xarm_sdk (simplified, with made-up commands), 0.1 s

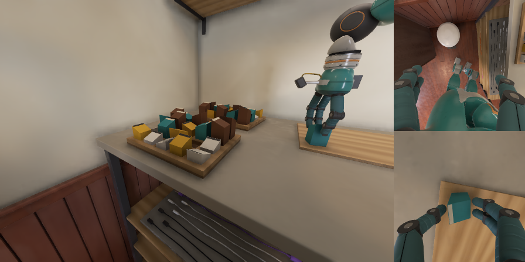R 350 -507 862, 0 0 -100, 70 -72 0, 46, tips 0 -32 146, 12 31 147, -12 31 146. L 299 165 1066, 1 0 -100, 32 -95 0, 126, tips 0 75 145, 12 -74 147, -12 -74 147. Base. Head -26 20. Camera 183 -41 976, 85 -41 -34, -44 -90 0
right.set_servo_cartesian([349.6, -507.3, 861.8, 179.8, 0.1, 44.2])
right.set_gripper_position(311)
right.move_thumb(0.0, -32.2, 145.8)
right.move_index(11.5, 30.9, 147.1)
right.move_middle(-11.5, 31.2, 146.4)
left.set_servo_cartesian([299.2, 164.9, 1066.1, 180.0, -0.6, 18.7])
left.set_gripper_position(850)
left.move_thumb(0.0, 75.1, 145.4)
left.move_index(11.5, -74.0, 146.6)
left.move_middle(-11.5, -74.0, 146.6)
base.move(0.0, 0.0, 0.0)
head.move(-25.9, 20.0)

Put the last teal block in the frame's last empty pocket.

right.set_servo_cartesian([349.7, -507.3, 861.9, 179.8, 0.1, 44.2])
right.set_gripper_position(271)
right.move_thumb(0.0, -27.2, 144.8)
right.move_index(11.5, 25.9, 146.1)
right.move_middle(-11.5, 27.2, 146.4)
left.set_servo_cartesian([298.9, 164.6, 1065.9, 180.0, -0.6, 18.7])
